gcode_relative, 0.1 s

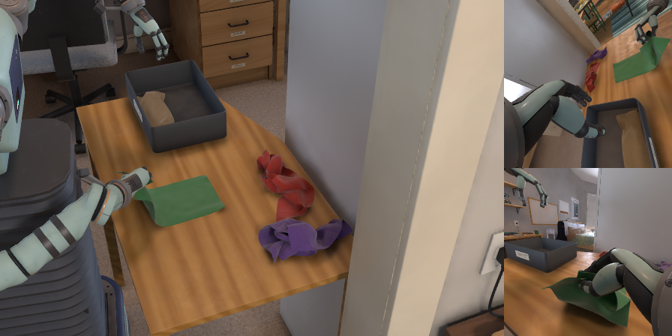R 334 -136 904, -2 76 -65, 93 25 27, 0, tips 12 32 104, 17 43 105, 4 43 105. L 410 179 1064, 0 0 -100, -70 71 0, 50, tips 12 -8 105, 18 -71 105, 3 -71 105. Base. Camera 367 -1332 1877, 16 76 -63, 98 -20 0

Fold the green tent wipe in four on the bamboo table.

T1 G91 G1 X-6.1 Y-1.2 Z-4.3 A0.6 B-2.6 C-0.1 S0.0
T2 G91 G1 X0.0 Y0.0 Z0.0 A0.0 B0.0 C0.0 S49.8
